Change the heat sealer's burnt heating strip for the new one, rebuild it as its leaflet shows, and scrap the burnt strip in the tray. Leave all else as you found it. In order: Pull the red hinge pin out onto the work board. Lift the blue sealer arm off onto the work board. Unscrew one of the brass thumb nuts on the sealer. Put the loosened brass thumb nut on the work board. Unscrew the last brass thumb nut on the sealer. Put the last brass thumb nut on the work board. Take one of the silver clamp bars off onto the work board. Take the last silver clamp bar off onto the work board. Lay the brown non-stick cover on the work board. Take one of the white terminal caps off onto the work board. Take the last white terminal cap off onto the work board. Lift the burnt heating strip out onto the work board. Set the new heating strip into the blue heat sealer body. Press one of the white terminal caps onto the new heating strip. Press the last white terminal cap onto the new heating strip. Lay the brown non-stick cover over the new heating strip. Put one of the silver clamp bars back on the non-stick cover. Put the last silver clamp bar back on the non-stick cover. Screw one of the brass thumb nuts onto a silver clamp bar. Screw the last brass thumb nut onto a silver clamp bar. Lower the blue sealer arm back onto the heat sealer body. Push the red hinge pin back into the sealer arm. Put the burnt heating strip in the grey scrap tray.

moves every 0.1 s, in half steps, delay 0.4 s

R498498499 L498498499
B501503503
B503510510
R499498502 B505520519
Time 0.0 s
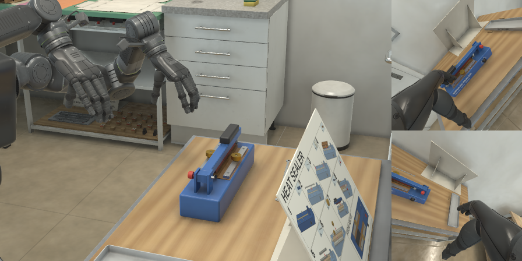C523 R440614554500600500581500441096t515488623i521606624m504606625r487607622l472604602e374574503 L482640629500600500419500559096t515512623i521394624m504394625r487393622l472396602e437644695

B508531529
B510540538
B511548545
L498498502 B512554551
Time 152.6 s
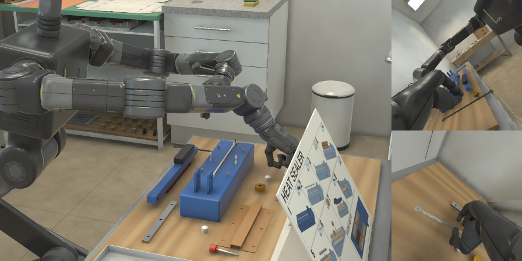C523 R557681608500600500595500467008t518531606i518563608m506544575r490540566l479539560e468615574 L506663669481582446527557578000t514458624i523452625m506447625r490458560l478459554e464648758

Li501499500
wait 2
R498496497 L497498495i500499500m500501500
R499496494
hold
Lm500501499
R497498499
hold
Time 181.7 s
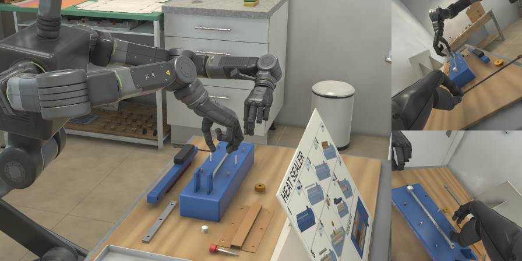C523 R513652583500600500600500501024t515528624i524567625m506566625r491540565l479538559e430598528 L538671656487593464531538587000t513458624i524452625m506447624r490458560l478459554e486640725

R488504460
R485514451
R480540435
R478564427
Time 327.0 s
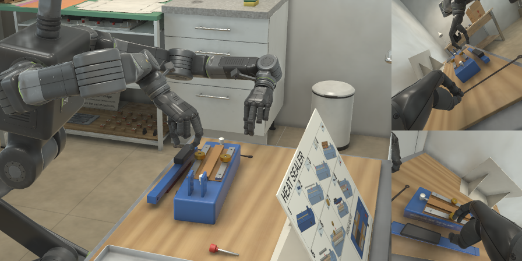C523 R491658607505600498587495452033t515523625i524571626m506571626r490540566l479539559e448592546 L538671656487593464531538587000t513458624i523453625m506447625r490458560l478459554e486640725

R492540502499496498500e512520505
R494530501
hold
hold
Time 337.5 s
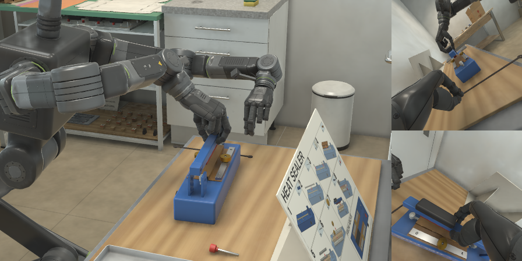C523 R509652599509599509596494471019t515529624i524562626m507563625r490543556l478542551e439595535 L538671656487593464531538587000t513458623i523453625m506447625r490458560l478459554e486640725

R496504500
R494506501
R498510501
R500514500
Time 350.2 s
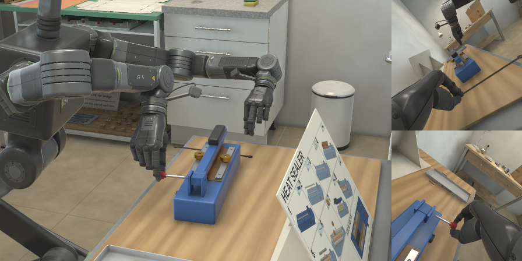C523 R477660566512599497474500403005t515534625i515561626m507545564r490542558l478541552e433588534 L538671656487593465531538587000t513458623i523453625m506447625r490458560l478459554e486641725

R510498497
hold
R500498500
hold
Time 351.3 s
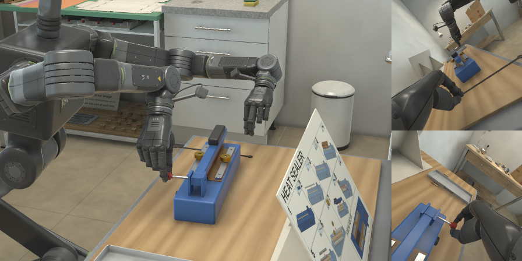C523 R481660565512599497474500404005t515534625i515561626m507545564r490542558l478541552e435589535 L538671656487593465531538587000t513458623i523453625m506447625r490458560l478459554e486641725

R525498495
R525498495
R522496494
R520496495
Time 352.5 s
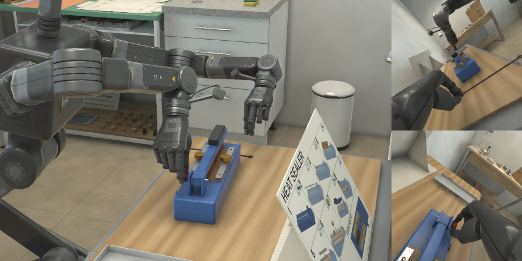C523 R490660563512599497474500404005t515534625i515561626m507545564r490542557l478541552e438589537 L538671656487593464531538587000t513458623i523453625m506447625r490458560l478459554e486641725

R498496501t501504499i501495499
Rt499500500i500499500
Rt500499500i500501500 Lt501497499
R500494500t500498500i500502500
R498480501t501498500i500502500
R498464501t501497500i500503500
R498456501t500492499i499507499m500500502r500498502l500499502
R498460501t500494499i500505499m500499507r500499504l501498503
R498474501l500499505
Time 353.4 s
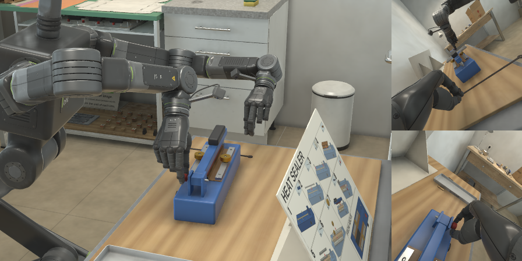C523 R491659563512599497474500404008t515531625i515563626m507545564r490542557l478541552e438589537 L538671656487593465531538587000t513458624i523453625m506447625r490458560l478459554e486641725

R498486501t500499500m500500503r500500502
Rm499500502r500500502l500500504
Rm499500502r500500502l501500502
Rr500500502
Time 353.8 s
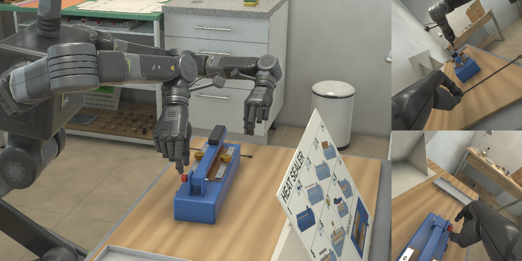C523 R491652563512599497474500404017t515525624i515569625m507544568r490541560l479539555e437586537 L538671656487593464531538587000t513458623i523453625m506447625r490458560l478459554e486641725

Rm500500502r500500502l501500501
Rm500500502r500500502
Rr500500502
hold
Rt500499500i500501501m500500501
Rt500492501i499510502
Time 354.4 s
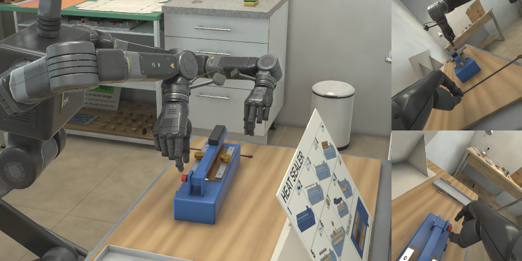C523 R491651563512599497474500404017t515524625i515570625m506544573r490541564l479539559e436586537 L538671656487593465531538587000t513458623i523453625m506447625r490458560l478459554e486641725

Rt499479502i499523502
Rt500469500i500529499r500499501
Rt500471497i500525496
Ri501514496
Rt500492498
hold
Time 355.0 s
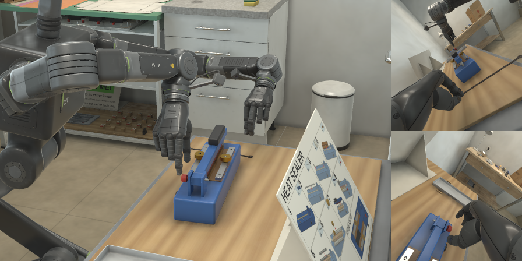C523 R491651563512599497474500404039t515511626i514587628m506544574r490541565l479539560e436586537 L538671656487593465531538587000t513458623i523453625m506447625r490458560l478459554e486641725

Ri500503499
R500496512500490500500t500505501i499495500 L498486501
R505494532501470502500t500511501i499489500e502488508 L498468501
R512492556501448502500t500512501i500489500 L491454512502494499500
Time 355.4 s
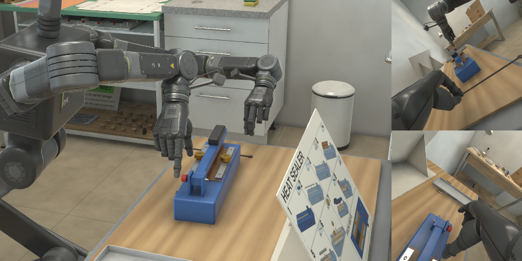C523 R491651563512599497474500404070t515488623i515602625m506544574r490540566l479539560e436586537 L538671656487593465531538587000t513458623i523453625m506447625r490458560l478459554e486641725

R513488574500430504500t500511499i500493498 L476450530503484498500e482490568
R517486583500422504500t500511494i500493491 L461454556503472498500e461496611
R517486588500420504500t500512486i501489483 L443456577504462500500
R517488588500420504500t500511484i501489484 L431460592506456499500
R516488583498422504500t501509488i502491491e510494513 L428460594506454499500
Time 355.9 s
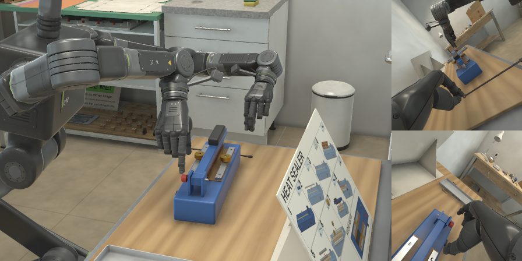C523 R492651568511599499491500400055t515498624i515591626m506544574r490540566l479539560e437584539 L538667656488593465530537588000t513458623i523453625m506447625r490458560l478459554e486639726

R516488583498420504500t501511494i501490497e507490512 L426460595507452500500
R518488582499420503500t501510498i501489500 L427460592506454503500
R515490572499430503500t501511499i501490500 L427460592508452502500
R511494554498446501500t501508500i501495500 L428460591508452502500
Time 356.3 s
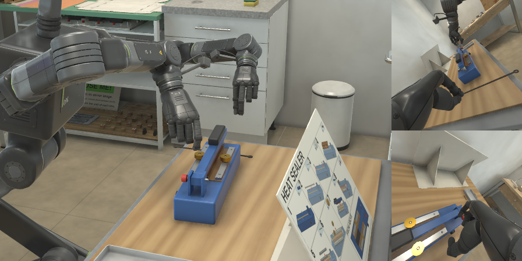C523 R495649584507600504541501409034t516513612i516579610m506544574r490540566l479539560e439582542 L529659669497594467510534594000t513458623i523453625m506447625r490458560l478459555e475638751

R507496540500462500500i501496500 L428460591506452503500
R507496535500466500500t501500500i500498500 L429460593506452503500
R506498534500468500500t500499500 L429460593508452505500
R505498527500472500500t500501500 L431460592508454505500
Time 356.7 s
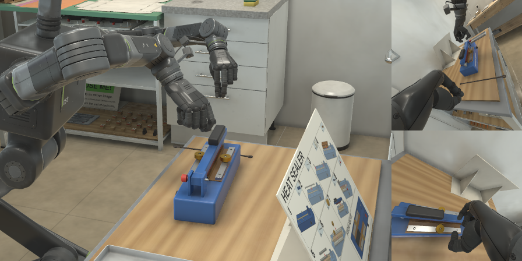C523 R498647600502600504581501442016t517525607i517567608m506544574r490540566l479539560e441581544 L516651688507596472479529593000t513458623i523453625m506447625r490458560l478459554e453630774

R504498523500476500500t500501499i501497499m500500499r500500499l500500499e503498505 L431460592506454506500e358436512
R503498521500478500500t500502500i500500499m500500501r500501500l500499500 L431460592506452506500
R503498521500478500500t500501500m500500501r500501500l500499500 L438464580506458506500
R503498521500478500500i499501500m500500501l500500501 L451472566506466506500
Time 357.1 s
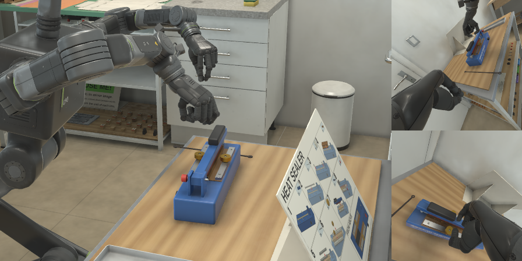C523 R500646608500600503593501463010t518529607i518563608m506544574r490540566l479539560e442583545 L502644706513597480450524583000t513458623i523453625m506447625r490458560l478459554e427616786

R503498521498478501500 L469480542502478503500
R505498525498476501500r500499500 L484490521
R506500526498474501500 L495496503501498502500
R506500526500474500500
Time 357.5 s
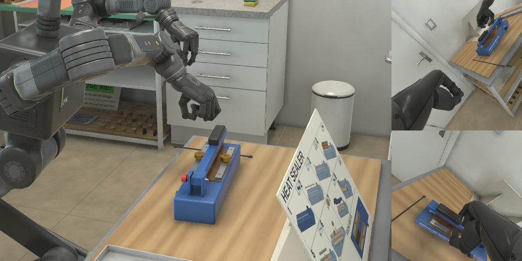C523 R501646613499600503598501478008t518530607i518563607m506543575r490541566l479539560e443583546 L490637724515598487426519564000t513458623i523453625m506447625r490458560l478459554e400604786

R505500525499474498500
R504498526499474498500
R504498526500474500500
R504502526500476500500
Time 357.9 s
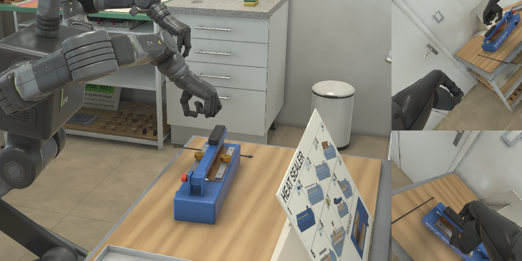C523 R502646618499600501600502494008t517531607i518563608m506543575r490540566l479539560e445584547 L486635730514598490419518557000t513458623i523453625m506447625r490458560l478459555e392602784

R505508527500474500500e511504510
R505514532499470498500 L499498498
R506518534497468499500
R505520532497468499500
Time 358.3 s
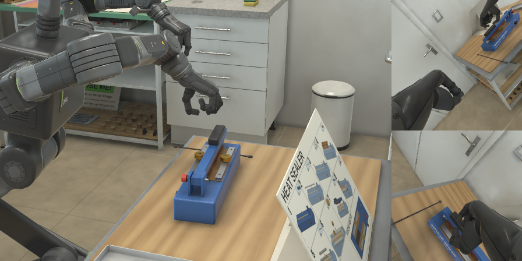C523 R503646623499600500599501512008t517531607i518563608m506543575r490540566l479539560e447585548 L486635730514599490420517557000t513458623i523453625m506447625r490458560l478459555e392602785

R506522529500470500500
R506522529500470500500
R506522529499470498500
R506520529499472498500
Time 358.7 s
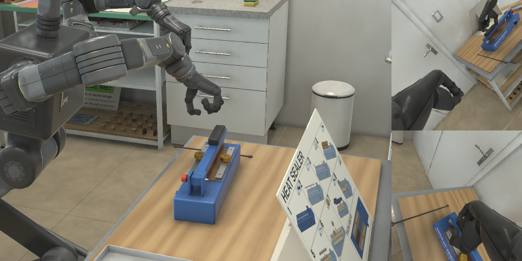C523 R504649629499600499595501530008t517531607i518563608m506543575r490540566l479539560e449587550 L486635730514599490420517557000t513458623i523453625m506447625r490458560l478459555e392602785

R504518523499476498500
R502518520500482500500
R503530521499478498500e515518514
R505552532499468498500e524534521
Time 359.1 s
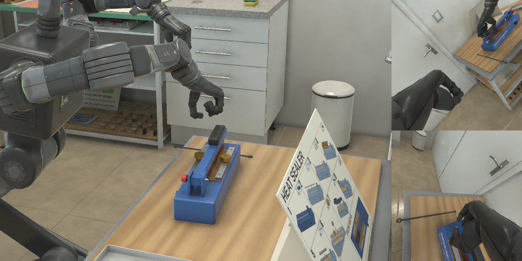C523 R506653635499600497587502549008t517531607i518563608m506543575r490540566l479539560e453591552 L486635730514599490420517557000t513458623i523453625m506447625r490458560l478459554e392602785

R506578541499458498500e532550530
R508594549499454498500e536562537
R509588546499458498500
R505572536501464497500
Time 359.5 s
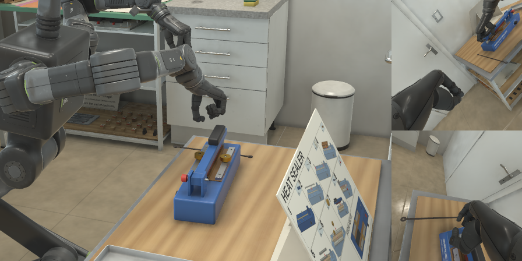C523 R507658640500600497579502562008t517531607i518563608m506543575r490540566l479539560e456595555 L486635730514599490420517557000t513458623i523453625m506447625r490458560l478459555e392602785

R503544521501476497500
R501520509
hold
hold
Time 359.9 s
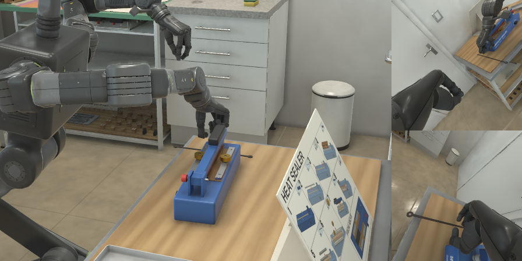C523 R508675649502600495558503581008t517531607i518563608m506543575r490540566l479539560e462605562 L486635730514599490420517557000t513458623i523453625m506447625r490458560l478459555e392602785

hold
hold
hold
hold
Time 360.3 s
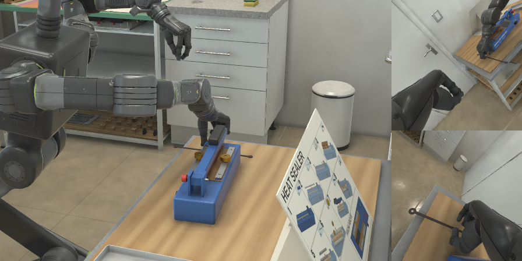C523 R509680652503600496549502587008t517531607i518563608m506543575r490540566l479539560e464610564 L486635730514599490420517557000t513458623i523453625m506447625r490458560l478459555e392602785

R498498497
hold
hold
R499498498
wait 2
R498510497
R497520495
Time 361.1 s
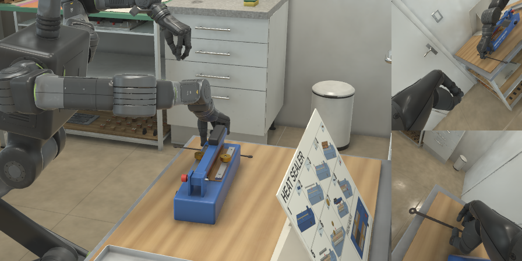C523 R509681651503600496549502587008t517531607i518563608m506543575r490540566l479539560e464610564 L486635730514599490420517557000t513458623i523453625m506447625r490458560l478459555e392602785

R497526495
R499522498
R499518498
R499514498t500503500i500497500
R499508498t500505500i501495500
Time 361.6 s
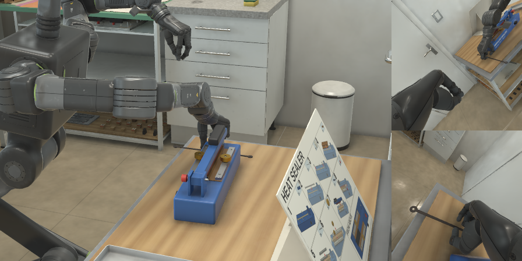C523 R509683651503600496549502587008t517531607i518563608m506543575r490540566l479539560e464612564 L486635730514599490420517557000t513458623i523453625m506447625r490458560l478459555e392602785

R497504499
Ri501495500
Ri500495500
Rt500501500
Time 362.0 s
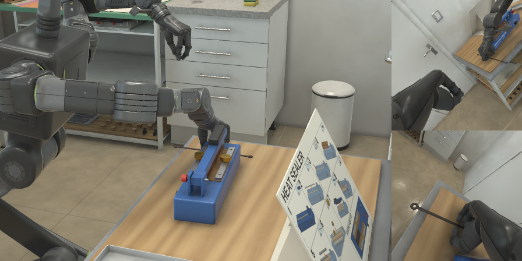C523 R509687651503600496549502587006t518532607i518562607m506543575r490540566l479539560e464614564 L486635730514599490420517557000t513458623i523453625m506447625r490458560l478459555e392602785

Rt500502500i500495500
Rt500502500i501495500
Rt500503500i501495500
Ri501495500
Rt500504500i500495500
Rt500501498i500498498m500500499l500500499
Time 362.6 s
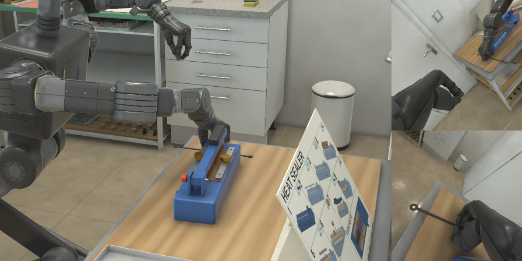C523 R509687651504600497549501587000t517537607i518558608m506543575r490540566l479539560e464614564 L486635730514599490420517557000t513458623i523453625m506447625r490458560l478459554e392602785

R497502495t500502497i500497497m500500497r500500497l501500497
R497496495t501502497
R498484497t501504498i501496499m500500497r500500497
R499474498503500501500m500500497r500500497l500500497
R499466498505500504500m500500497e497484495
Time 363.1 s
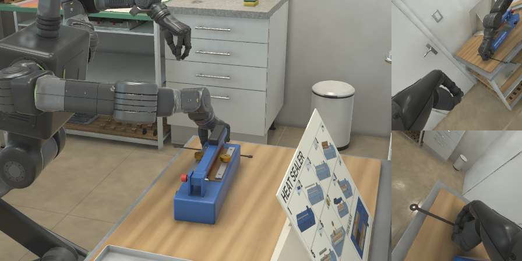C523 R509686651504600497549501587000t517538608i519555609m506543574r490540566l478539560e464614564 L486635730514599490420517557000t513458623i523453625m506447625r490458560l478459554e392602785

R499464498506500506500m500500497r500501498
R501468497506500506500m500500497r500501498l500501498
hold
hold
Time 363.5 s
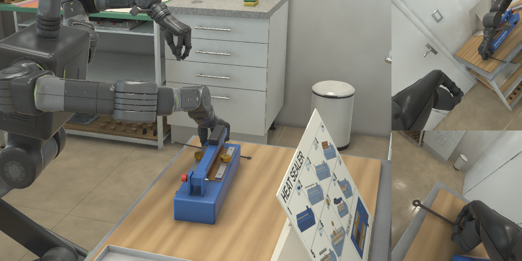C523 R509685651503600496549501587000t518538606i519554608m506544571r490540563l479539557e464613563 L486635730514599490420517557000t513458623i523453625m506447625r490458560l478459554e392602785

R497498499r499501499
hold
hold
hold
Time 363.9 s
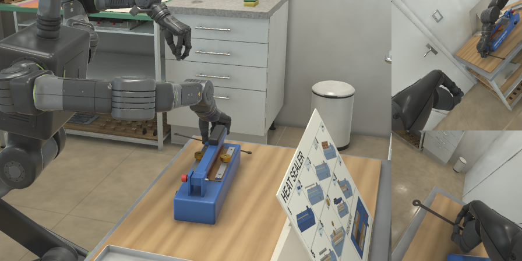C523 R509679651500600500549500587000t518538607i519555608m506544567r490541560l479540554e463612562 L486635730514599490420517557000t513458623i523453625m506447625r490458560l478459555e392602785

hold
R499476498
R499450498
R499426498
R497418499e492456498
R498412497
R496414489
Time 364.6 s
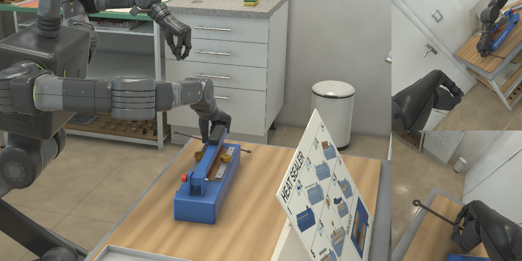C523 R509677651500600500549500587000t518538607i519555608m506544567r490541559l478540554e463611562 L486635730514599490420517557000t513458623i523453625m506447625r490458560l478459555e392602785

R492420470
R490424448500498500500
R484440421e459484438
R479456401500496500500e449494426
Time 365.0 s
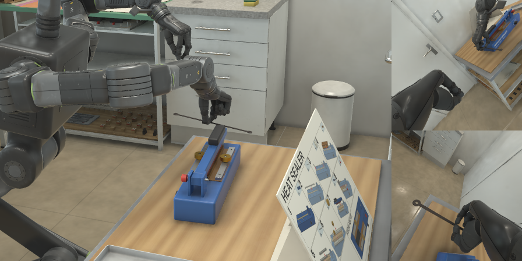C523 R509662651500600500549500587000t518538607i519555608m506544567r490541559l478540554e462604561 L486635730514599490420517557000t513458623i523453625m506447625r490458560l478459555e392602785

R476472389500496500500e442502421
R477482381501496502500e438514423
R476492377501496502500e431522422
R475498371500496500500e427524427
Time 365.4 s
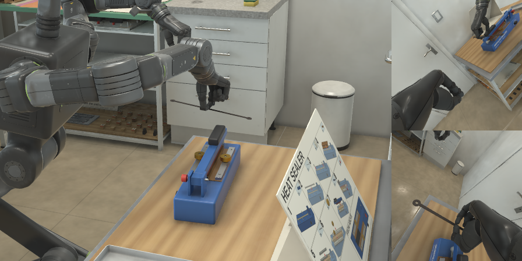C523 R507649640500600500549500587000t518538607i519555608m506544567r490541559l478540554e456599553 L486635730514599490420517557000t513458623i523453625m506447625r490458560l478459554e392602785

R472504370498494501500e423524432
R474506369e422528439
R475508371500494500500e426528449
R475508371500496500500e428524457
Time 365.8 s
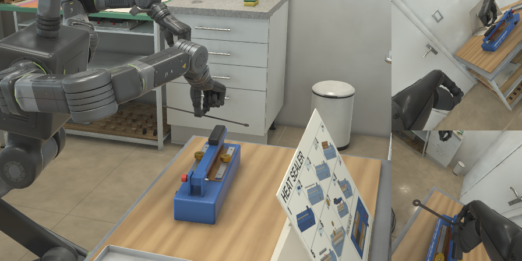C523 R503646617500600501546499589000t518538607i519555608m506544567r490541559l478540554e444601538 L486635730514599490420517557000t513458623i523453625m506447625r490458560l478459555e392602785

R475506371500496500500e429520463
R474506369499496503500e436518470
R475506371498494501500e439516476
R475508371e447516480
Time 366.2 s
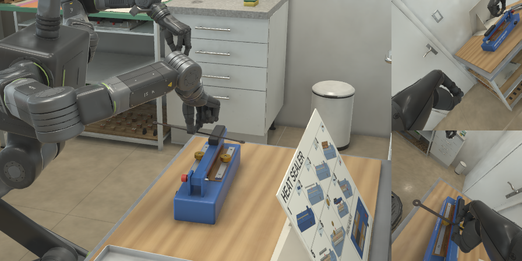C523 R498647592501600500543499590000t518538607i519555608m506544567r490541559l478540554e429606526 L486635730514599490420517557000t513458623i523453625m506447625r490458560l478459555e392602785

R475512371500496500500e449514484
R474518374501496502500
R477524379500496500500
R479530389498496501500
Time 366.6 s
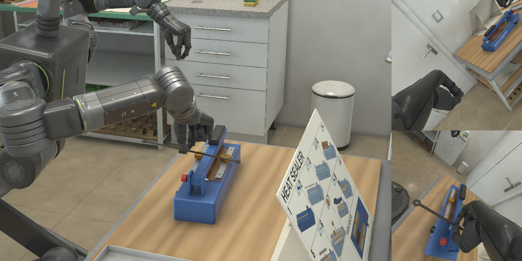C523 R493649567500600500540500592000t518538607i519555608m506544567r490541559l478540554e416610519 L486635730514599490420517557000t513458623i523453625m506447625r490458560l478459554e392602785

R480534391498496501500
R479538394498496501500
R478540392498496501500
R479542394498496501500e508504502
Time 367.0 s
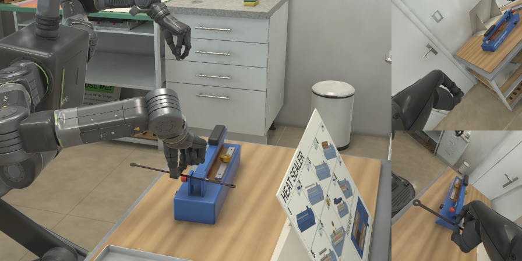C523 R489653543500600501538499592000t518538607i519555608m506544567r490541559l478540554e407613516 L486635730514599490420517557000t513458623i523453625m506447625r490458560l478459555e392602785

R481540397
R482540402499496498500
R484542421
R488544440498498501500
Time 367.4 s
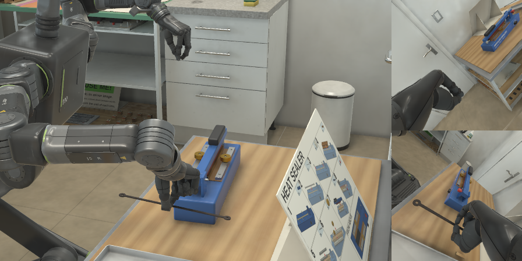C523 R485660522500600501536499593000t518538607i519555608m506544567r490541559l478540554e405616516 L486635729514599490420517557000t513458623i523453625m506447625r490458560l478459555e392602785

R493542460
R495538473498498501500
R498524485
hold
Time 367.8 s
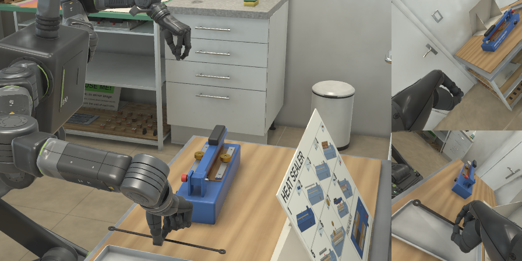C523 R481669505501600501534499594000t518538607i519555608m506544567r490541559l478540554e410618517 L486635729514599490420517557000t513458623i523453625m506447625r490458560l478459555e392602785

hold
hold
hold
hold
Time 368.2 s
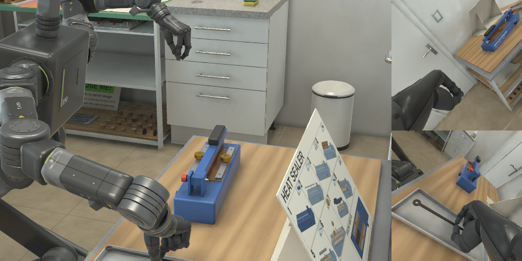C523 R480675499500600501533499594000t518538607i519555608m506544567r490541559l478540554e414621518 L486635729514599490420517557000t513458623i523453625m506447625r490458560l478459555e392602785

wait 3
R500498504
hold
hold
R500498500
hold
hold
R499506503497508495500t501506498i501493496
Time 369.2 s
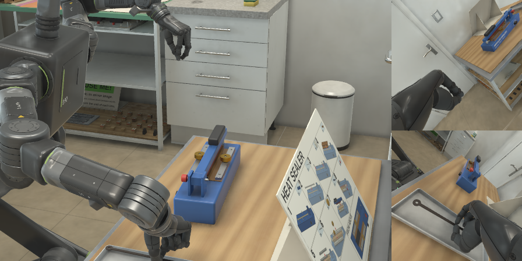C523 R480675500500600500533500594000t518538607i519555608m506544567r490541559l478540554e414621518 L486635729514599490420517557000t513458623i523453625m506447625r490458560l478459555e392602785

R500516504497512490500t502510495i502489493m500501499l500501500
R499520505496514489500t502512493i502488492m500501498r500501498l500501499
R500520504t501514492i502489493m500501498l500501498
R499518503498504497500i501493498m500501498r500501498
R501520502t501511493i501495499
R500518500t501512493
